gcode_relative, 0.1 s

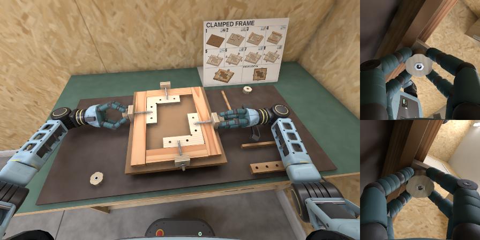R 473 -158 82, -12 99 0, -42 -5 91, 16, tips 19 -16 131, 19 16 131, -19 18 131, -19 -18 131. L 505 219 83, 11 -99 0, 57 6 82, 19, tips 19 16 131, 19 -19 131, -19 -20 130, -19 17 131. Base. Head 0 52. Camera 129 1 528, 61 0 -79, 0 -100 0

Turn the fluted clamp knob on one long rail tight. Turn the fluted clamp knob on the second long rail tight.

T1 G91 G1 X0.0 Y0.0 Z0.0 A0.0 B0.0 C0.0 S1.0
T2 G91 G1 X0.0 Y0.0 Z0.0 A0.0 B0.0 C0.0 S2.6
T2 M100 (index) 0.0 -1.2 1.4
T2 M100 (middle) 0.0 -1.1 0.5
